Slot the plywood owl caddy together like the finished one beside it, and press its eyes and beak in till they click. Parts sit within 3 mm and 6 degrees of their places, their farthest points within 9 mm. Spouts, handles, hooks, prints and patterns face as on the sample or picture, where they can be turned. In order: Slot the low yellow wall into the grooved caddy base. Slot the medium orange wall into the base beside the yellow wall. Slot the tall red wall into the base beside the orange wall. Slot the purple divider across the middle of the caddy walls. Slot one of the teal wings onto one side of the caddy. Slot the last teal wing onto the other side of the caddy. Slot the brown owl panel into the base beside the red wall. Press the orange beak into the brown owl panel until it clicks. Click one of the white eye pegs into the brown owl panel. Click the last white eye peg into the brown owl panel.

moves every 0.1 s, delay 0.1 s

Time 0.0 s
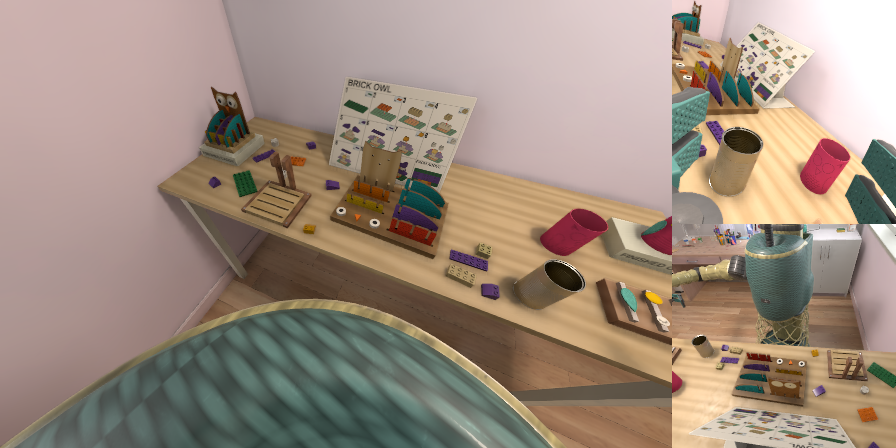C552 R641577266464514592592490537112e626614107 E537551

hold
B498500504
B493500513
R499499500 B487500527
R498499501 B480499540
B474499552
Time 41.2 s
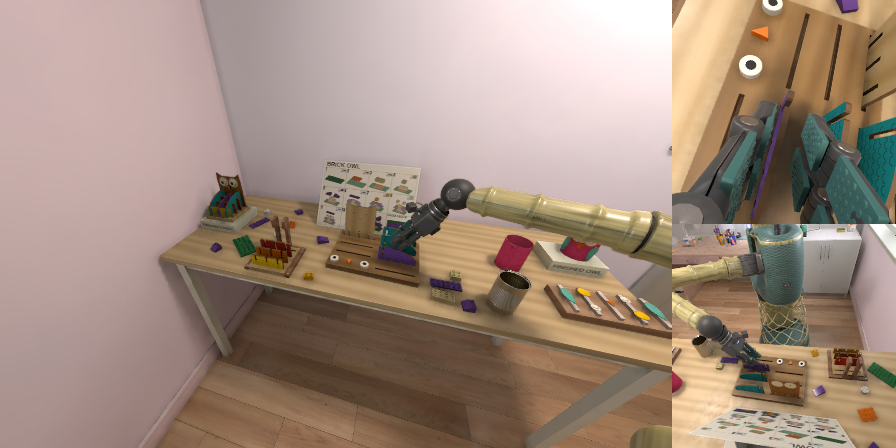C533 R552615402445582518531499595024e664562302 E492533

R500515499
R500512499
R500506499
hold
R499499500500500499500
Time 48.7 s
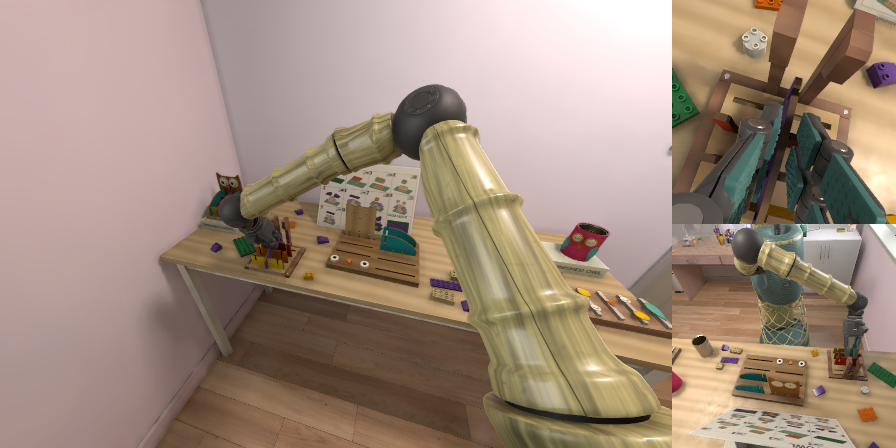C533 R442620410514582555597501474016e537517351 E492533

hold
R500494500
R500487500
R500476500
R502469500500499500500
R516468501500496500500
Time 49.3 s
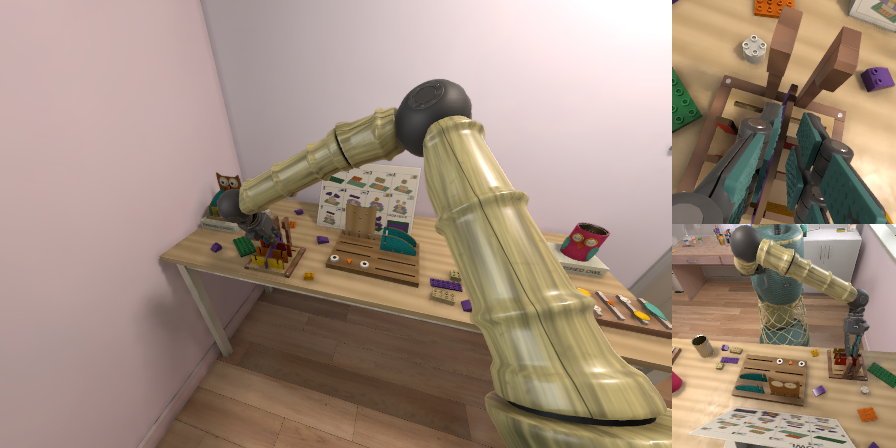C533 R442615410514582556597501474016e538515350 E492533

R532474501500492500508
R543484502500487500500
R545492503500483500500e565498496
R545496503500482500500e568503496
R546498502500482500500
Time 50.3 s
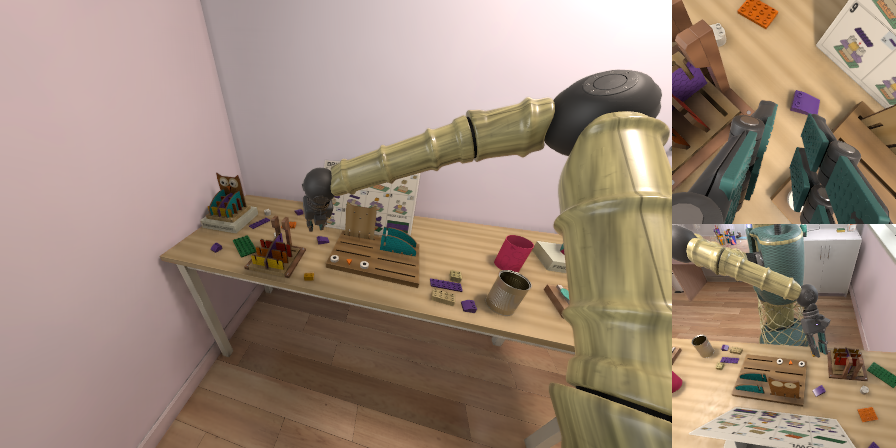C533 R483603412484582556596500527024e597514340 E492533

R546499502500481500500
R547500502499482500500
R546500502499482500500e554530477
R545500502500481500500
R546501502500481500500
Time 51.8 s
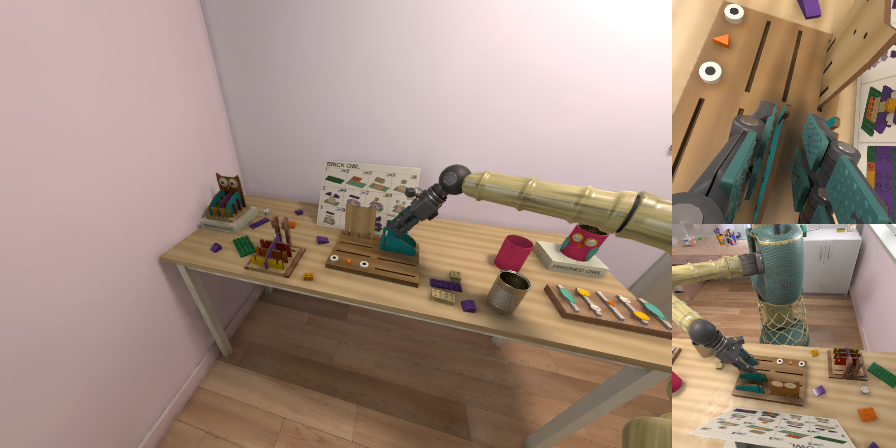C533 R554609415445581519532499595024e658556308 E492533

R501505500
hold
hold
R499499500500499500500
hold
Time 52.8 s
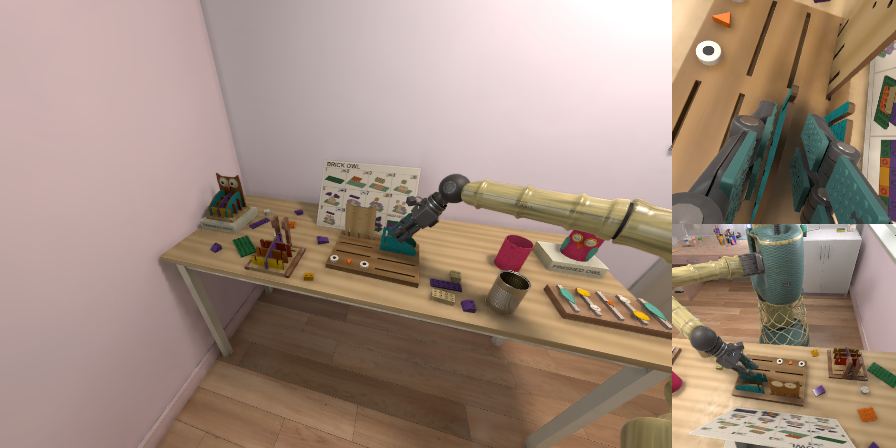C533 R556617415445581518530499595024e659558308 E492533

R501513499
R500508499500500500500
R499504500
hold
hold
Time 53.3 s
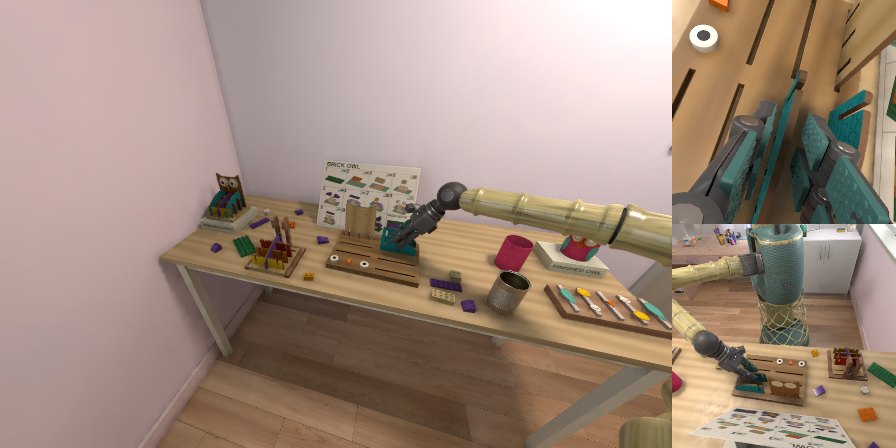C533 R556622415445582518530499595024e659560309 E492533

R499499499500500500476
hold
R500499500
hold
hold
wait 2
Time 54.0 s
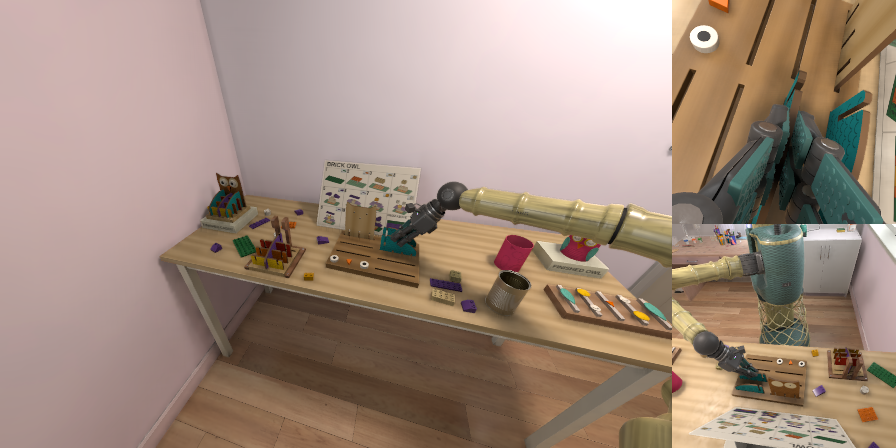C533 R556622415445582518530500595005e659560309 E492533

hold
R499494500
R499487500
R499477500
R497469499
R484464499500504500500
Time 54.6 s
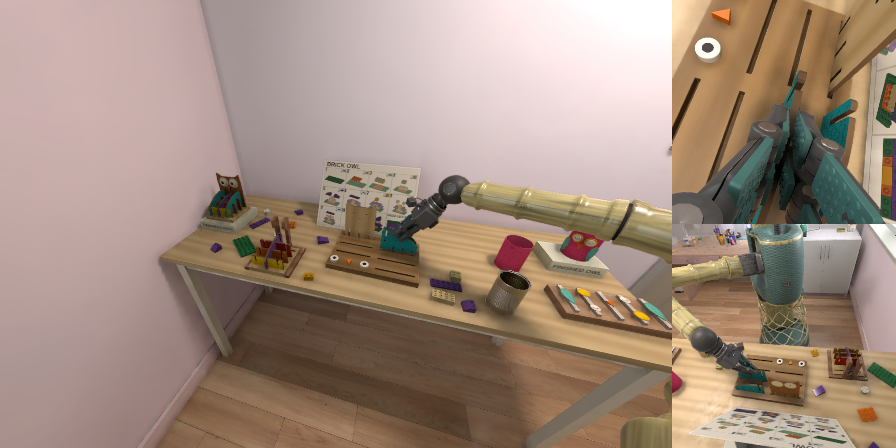C533 R556615415445582518530499595005e659558308 E492533

R468465499500508500500
R456471499500513499500
R451478499500517499500e480472515
R450482499501519500500e476471517
R450484499501519501500
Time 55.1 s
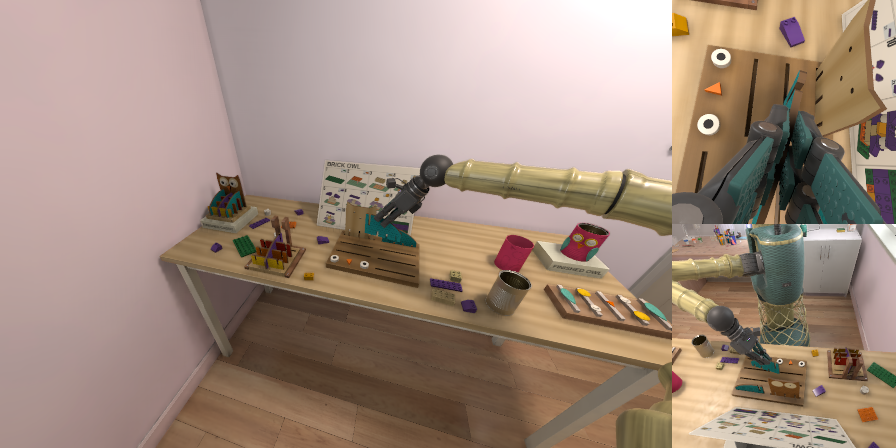C533 R536599415451582529550499587005e652546313 E492533

R449483498500519501500
R448485498500519500500
R447485498500519500500
R449486498500519500500
R449485498500519500500
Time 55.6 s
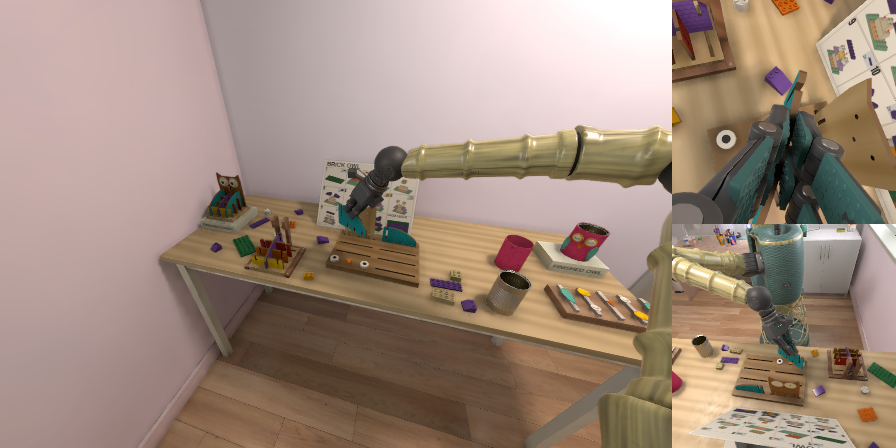C533 R509591414463582544577500564005e632525324 E492533

R448486499500519500500
R448486499501519500500
R448486498501520500500
R449485498500520500500
R449485498500519500500
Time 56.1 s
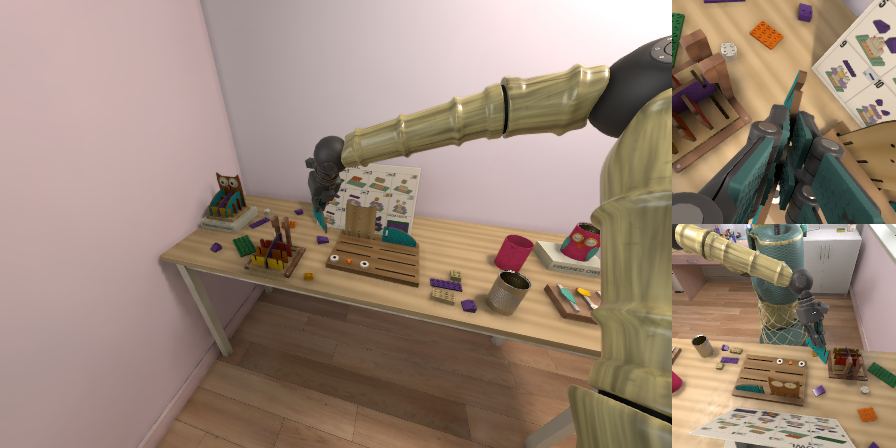C533 R481584413481582554594500533005e599504332 E492533

R449487498500518500500
R449487498501519500500
R448487498501519500500
R447488498501519500500
R448492498500518500500
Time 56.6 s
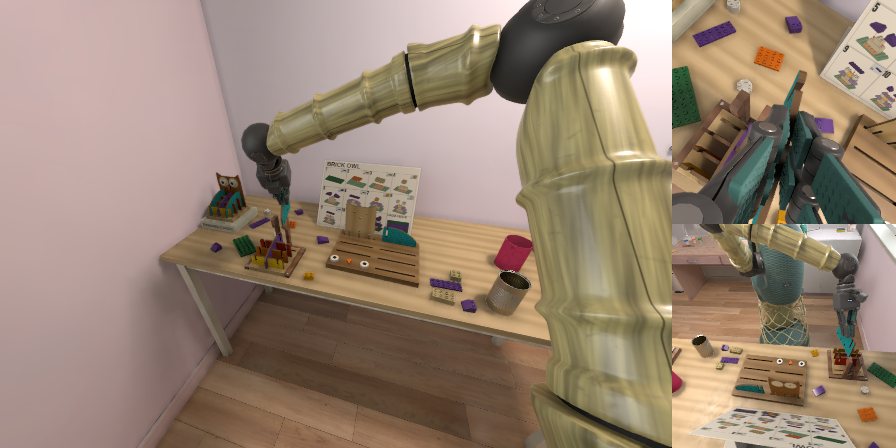C533 R454577413501582557600500498005e562494335 E492533

R450497498500517500500
R458512498501513500500
R468528499501507500500
R484541500501503500500
R495546500
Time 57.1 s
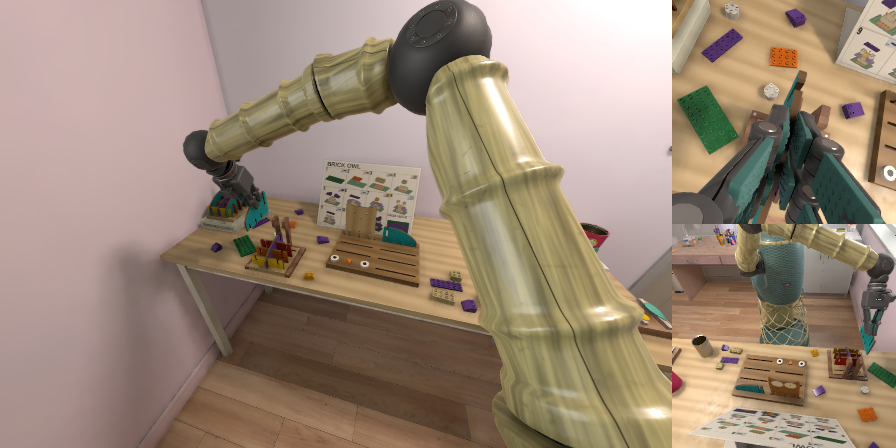C533 R432584412515582555597499475005e530497336 E492533

R500541499500499501500
R501532499
R501520500
R501512500
hold
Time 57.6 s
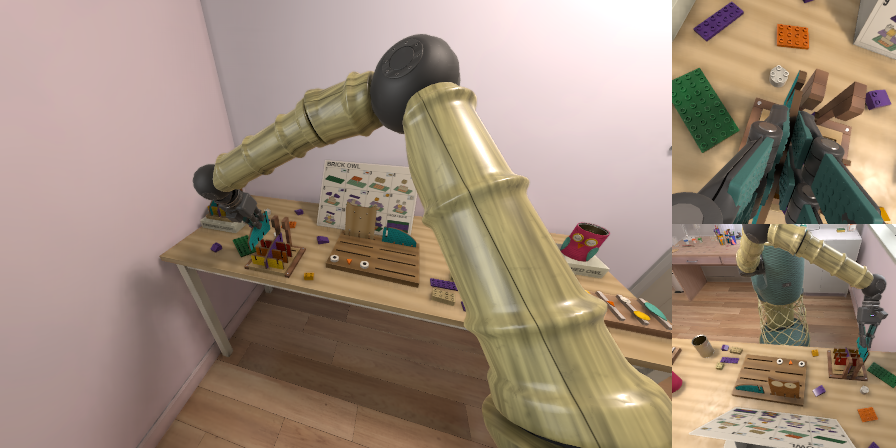C533 R431601412514582555597500475005e525504340 E492533

hold
hold
R500500500
R500501500
R501505501500501500500
R501510502501501500500
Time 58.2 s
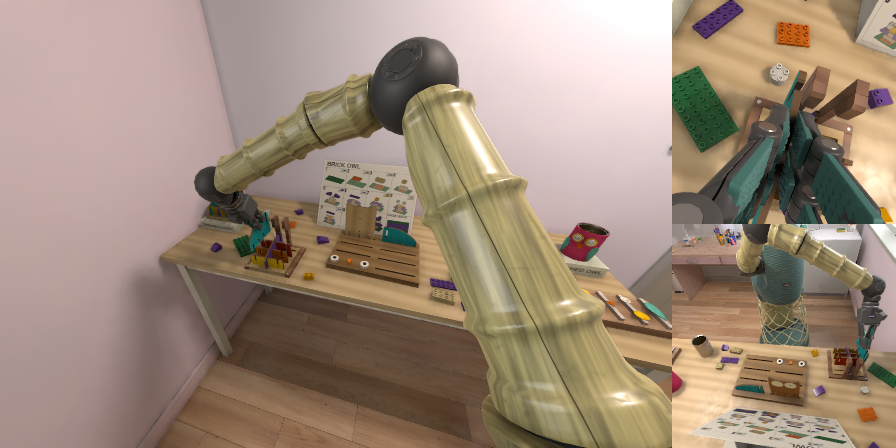C533 R431602412514582555597500475005e525505341 E492533

R500514502
R500516501
R500516500
R500517499
R500517499
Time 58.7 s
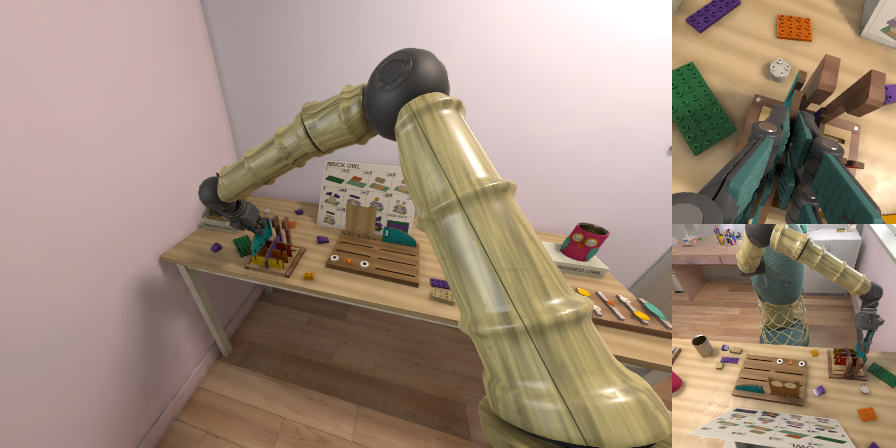C533 R432609413514582556597501474005e523508342 E492533

R500517500
R500515500
R500513500
R500511500
R500510500
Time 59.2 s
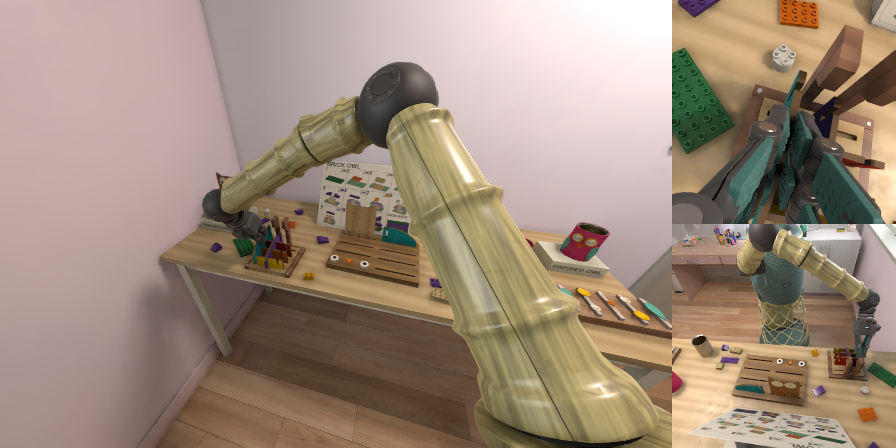C533 R431617413515581556597500474005e521511344 E492533

R501509501
R501509501
R500507501
R500506501
hold
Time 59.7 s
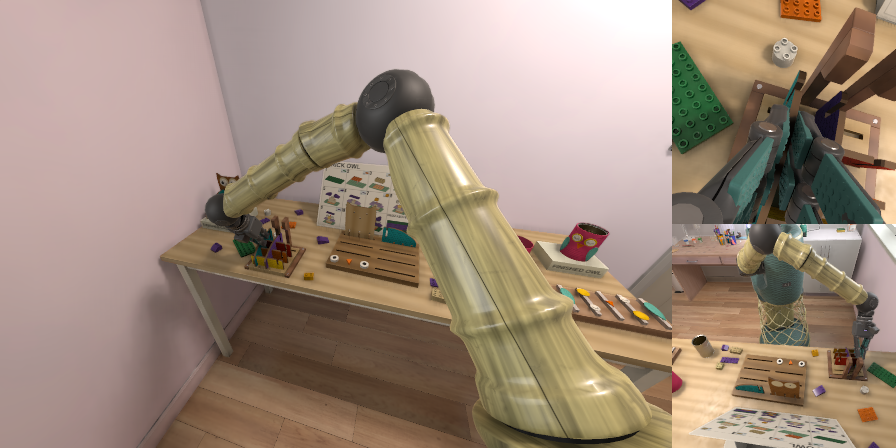C533 R431620414514582556597501474005e520513346 E492533

hold
R500504500500500500510
R500502500
R500500500
hold
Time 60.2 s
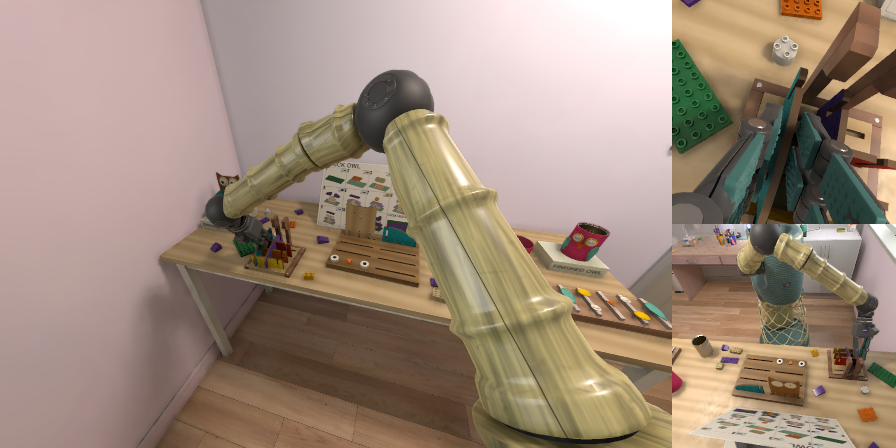C533 R432621413515582556597501474016e520513345 E492533

hold
hold
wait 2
R499493500
R499486500
R500476500
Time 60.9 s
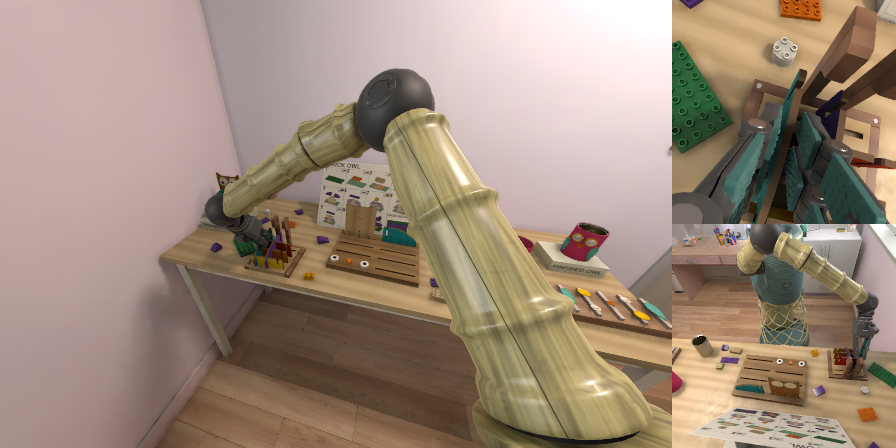C533 R432620413514582556597501474016e520512345 E492533

R504468500500499500500
R519468502500496500500
R535472504500492500508
R547479506499487500500
R550485506499483500500
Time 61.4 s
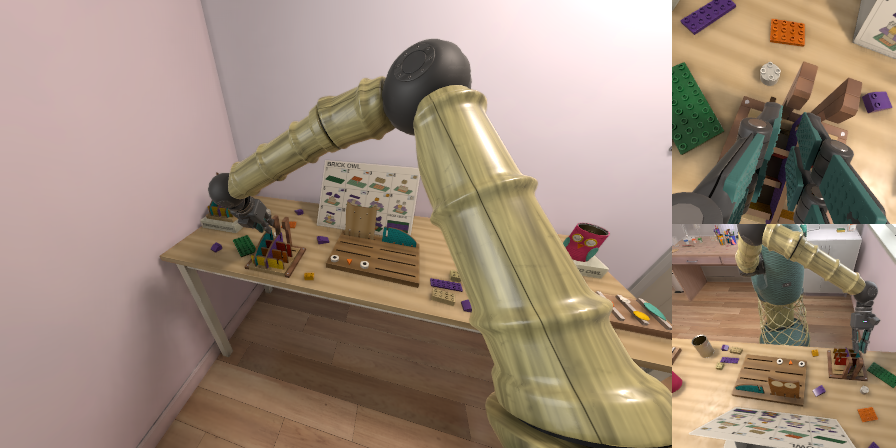C533 R439605414511581557598501480016e533504342 E492533

R552491506500481500500
R553492507500480500500
R553494507500481500500
R554494507500481500500
R554494506499481500500
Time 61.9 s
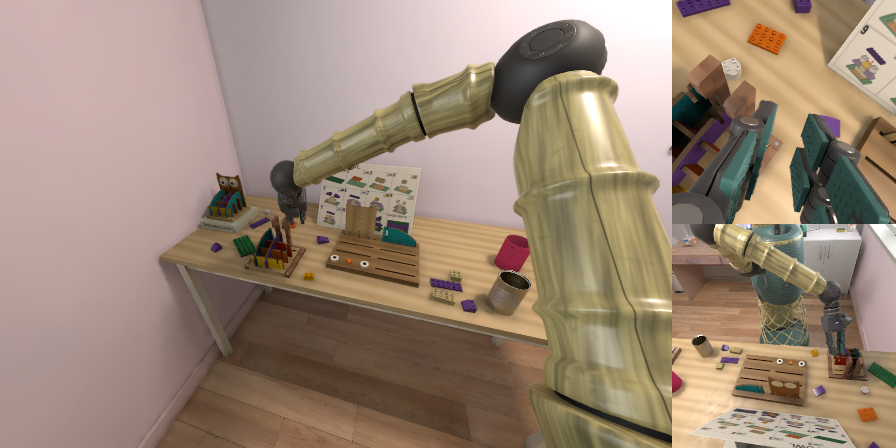C533 R467599417491581558599501515024e571501339 E492533

R554494506499481500500
R554495507500481500500
R553495507500481499500
R553494506500481499500
R552494506500481500500
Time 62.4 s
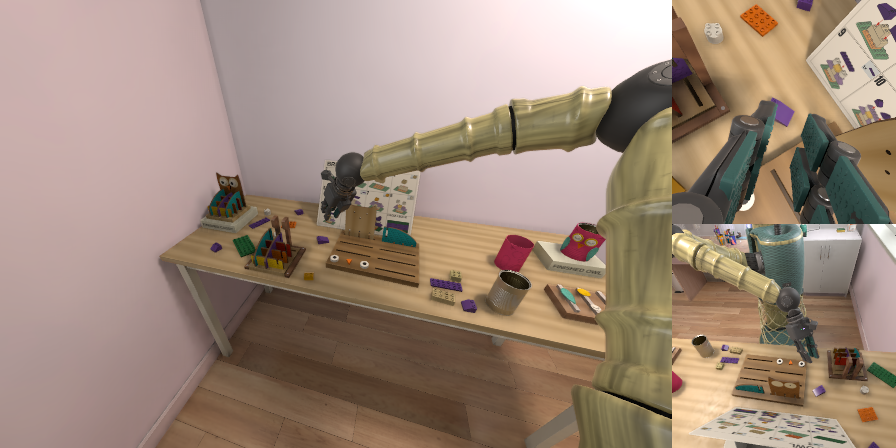C533 R496596421472581551587500548024e610511332 E492533

R553495506500481500500
R553495506499481500500
R553495506499481499500
R553495506500480499500
R553496506500480500500
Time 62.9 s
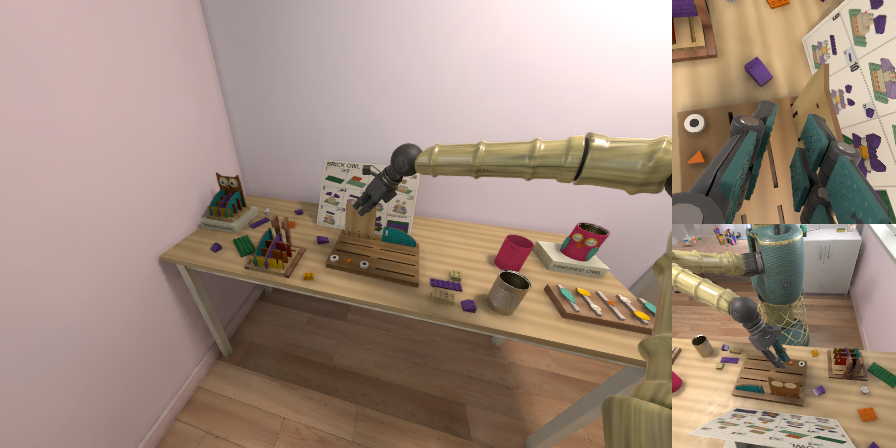C533 R525593424456581538566500575024e638531321 E492533

R553498506500481500500
R553502506500481500500
R550508506500483499500
R537523505500488499500
R522536503500494499500
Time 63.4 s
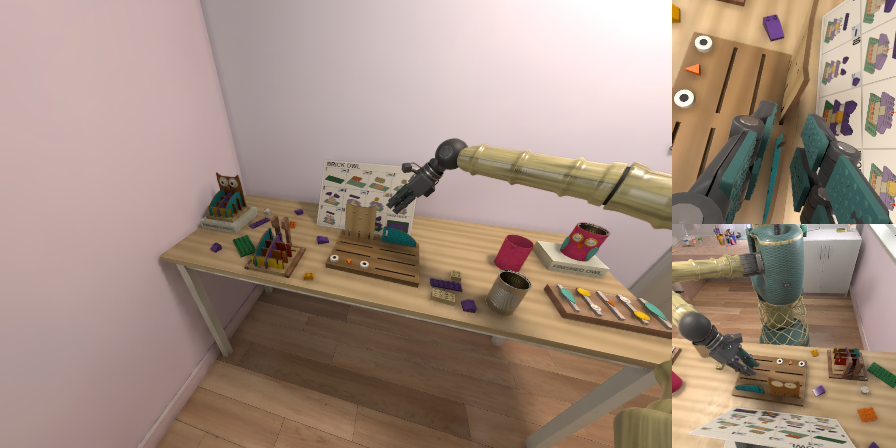C533 R554593427446581522536500593024e652548314 E492533

R509539501
R502532500
R499521499
R499512499
R499505500
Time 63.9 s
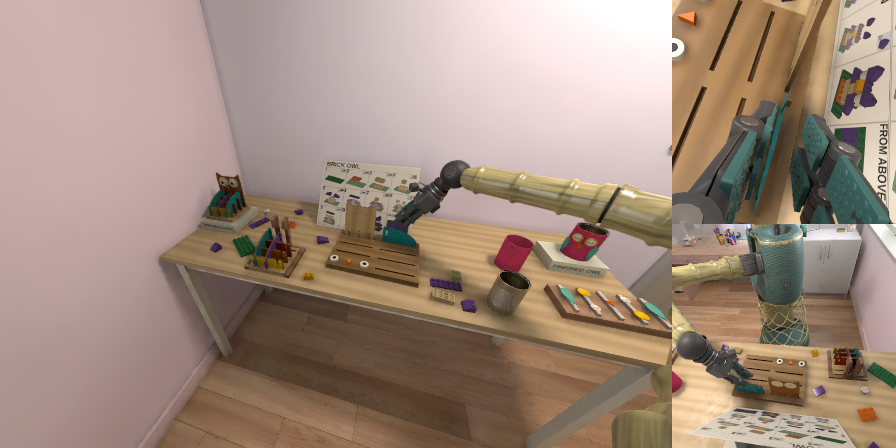C533 R561610427445582518531499595024e654555314 E492533

hold
hold
hold
hold
R499499500
R499503500500499500500
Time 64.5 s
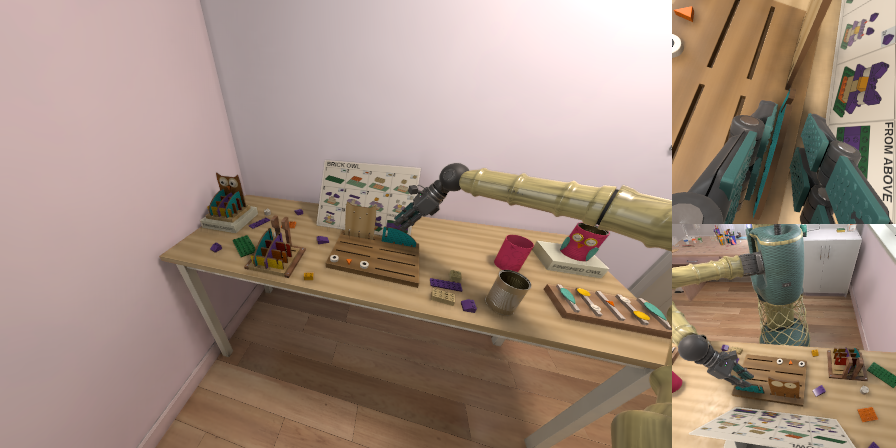C533 R561612427445582519531499595024e654555314 E492533

R499509500
R499515500
R499518500
R500517500
R500513500
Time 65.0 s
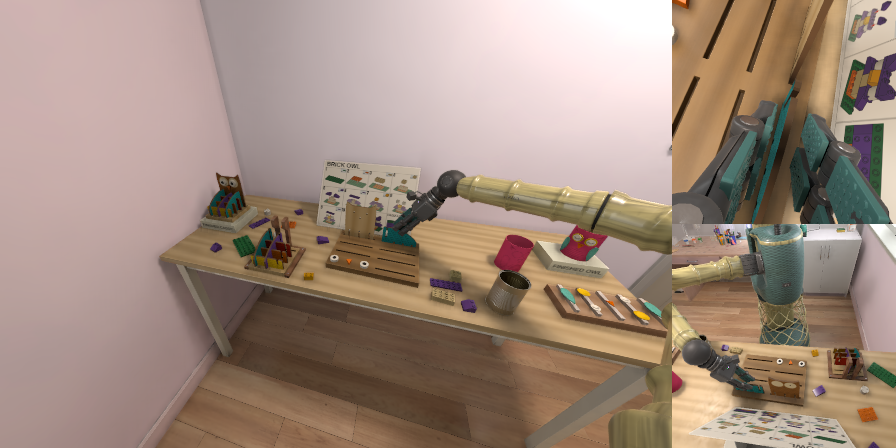C533 R560618428445582518531499595024e654557315 E492533

R500509500
hold
hold
R499499499500500500476
hold
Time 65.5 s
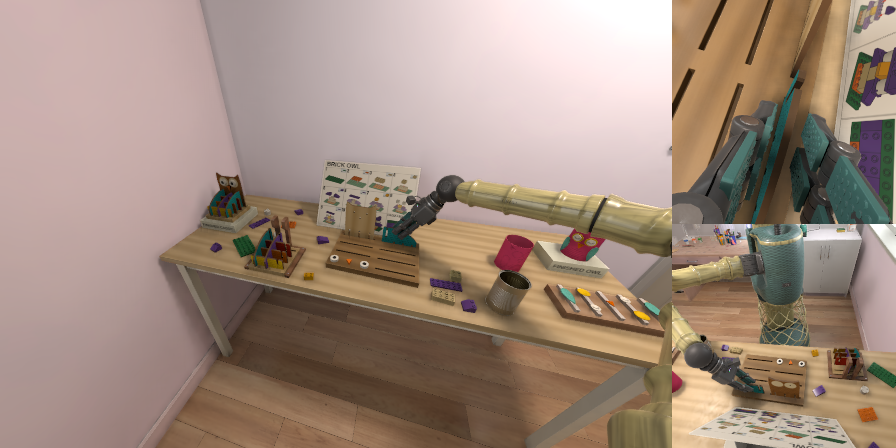C533 R560621428445582518531499595024e654558316 E492533

hold
hold
hold
hold
hold
hold
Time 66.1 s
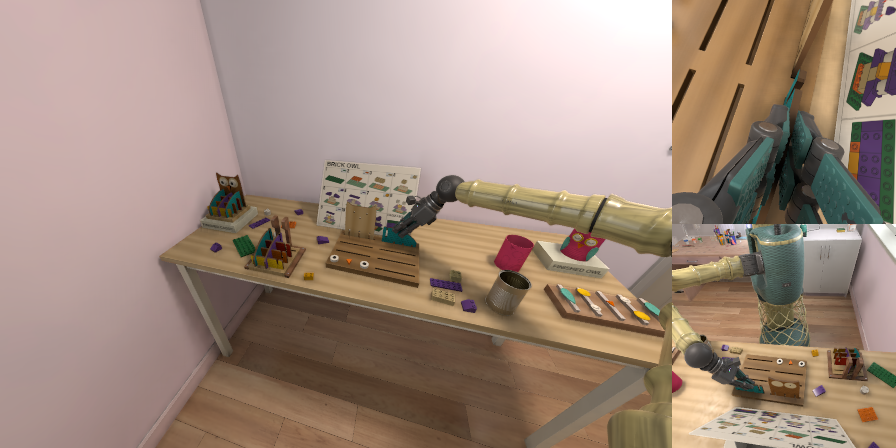C533 R560621428445582518531499595005e654558316 E492533

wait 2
R499493500
R499486500
R499475500
R500466500
R500455500
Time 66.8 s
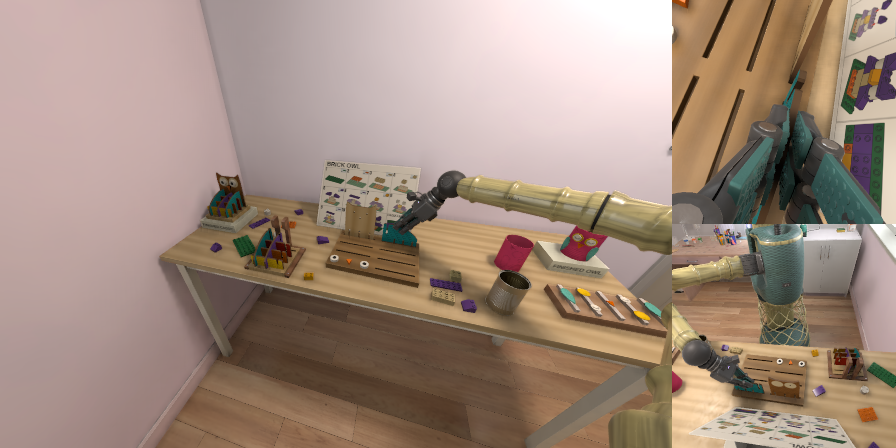C533 R560616428445582518531499595005e654557315 E492533

R499448499
R498444499
R498445499
R492448499500501500500
R483455497500504500500
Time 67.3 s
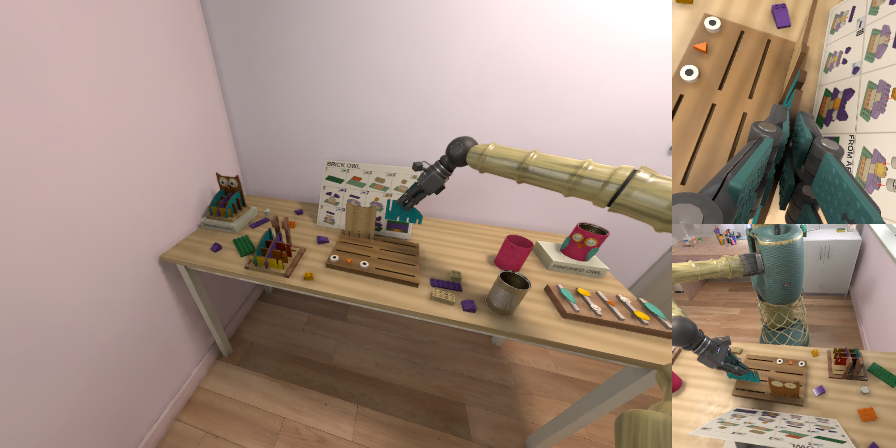C533 R560589427445582518531499595005e653548313 E492533

R469470494500510500500
R457486492500516500500
R452498491501518500500
R452502491501519500500
R453505490500519501500
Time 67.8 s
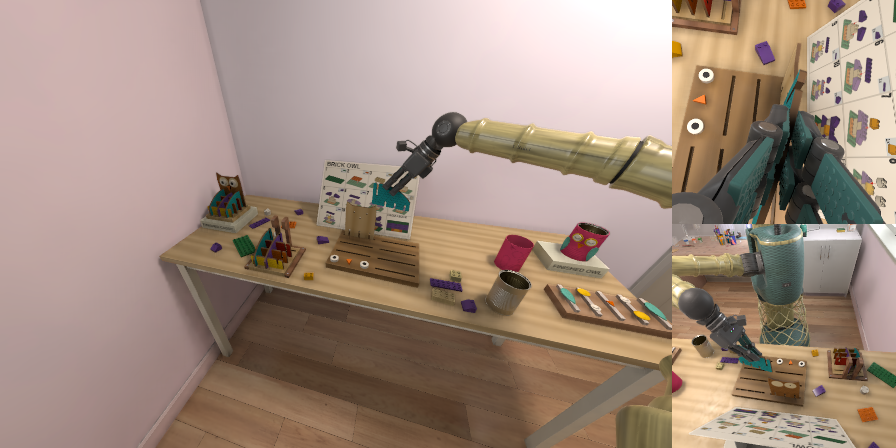C533 R543576425450582529550499587005e647537315 E492533

R453506490500519501500
R453508490500519500500
R453508491500520500500
R453508491500520500500
R454508490500519500500e452463513
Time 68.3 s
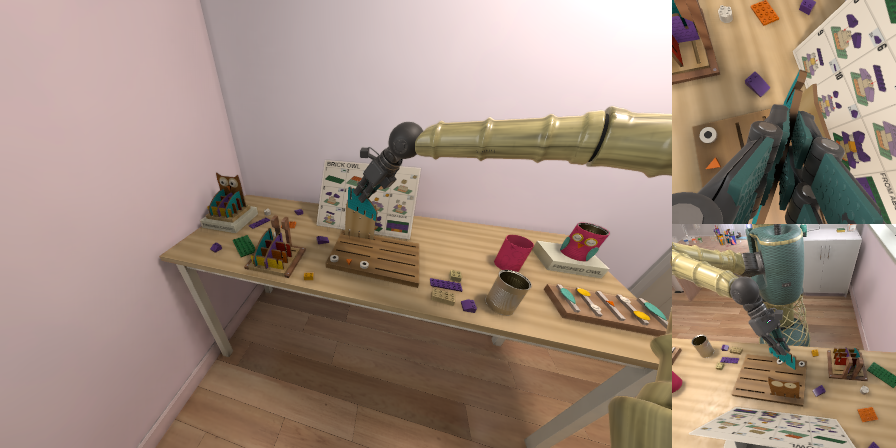C533 R518580420463581545577500564005e632519319 E492533

R454508490500519500500e448466513
R454509491500520500500e442467513
R453509490500520500500
R453508490500520500500
R454509490500519500500
